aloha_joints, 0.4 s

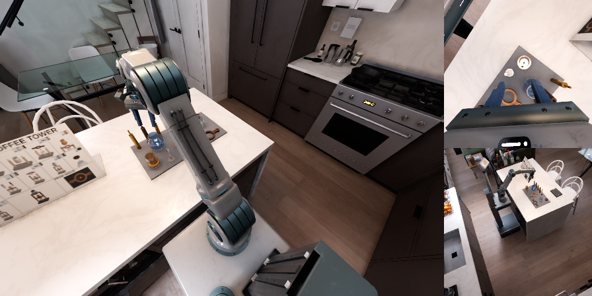R joints 0 34 -3 74 11 85 43, 603 20 256, -20 17 -96, 74 68 -3, 57. Torso joints 606. Base. Head -41 50. Camera -18 100 703, 49 -42 -77, -65 -76 0
[-0.001, 0.591, -0.053, 1.287, 0.195, 1.482, 0.748, 0.52, 0.606, 0.000, 0.000, 0.000, -0.711, 0.872]

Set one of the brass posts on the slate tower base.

[-0.083, 0.794, -0.005, 0.961, 0.055, 1.496, 0.537, 0.44, 0.606, 0.000, 0.000, 0.000, -0.711, 0.872]
